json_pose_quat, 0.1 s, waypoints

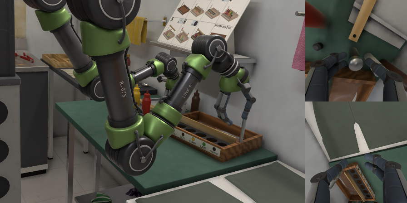R 532 -225 226, 24 -6 -97, -94 24 -24, 39, tips 0 -28 145, 12 27 146, -12 27 146. L 708 324 76, 13 5 -99, 92 36 14, 43, tips 0 31 145, 12 -30 147, -12 -29 146. Base. Camera -210 -881 532, 53 80 -28, 84 -53 10
{"right": {"position": [0.532, -0.225, 0.226], "rotation": [0.078, -0.610, 0.782, -0.096], "gripper": 0.039, "thumb": [0.000, -0.028, 0.145], "index": [0.012, 0.027, 0.146], "middle": [-0.012, 0.027, 0.146]}, "left": {"position": [0.708, 0.324, 0.076], "rotation": [0.038, 0.561, 0.825, 0.058], "gripper": 0.043, "thumb": [0.000, 0.031, 0.145], "index": [0.012, -0.030, 0.147], "middle": [-0.012, -0.029, 0.146]}, "base": [0.000, 0.000, 0.000]}

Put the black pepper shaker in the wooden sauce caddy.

{"right": {"rotation": [0.076, -0.616, 0.779, -0.094], "gripper": 0.038, "index": [0.012, 0.026, 0.146]}, "left": {"position": [0.708, 0.324, 0.077], "rotation": [0.037, 0.560, 0.826, 0.055], "gripper": 0.025, "thumb": [0.000, 0.019, 0.145], "index": [0.012, -0.018, 0.147], "middle": [-0.012, -0.018, 0.146]}, "base": [0.000, -0.001, 0.000]}
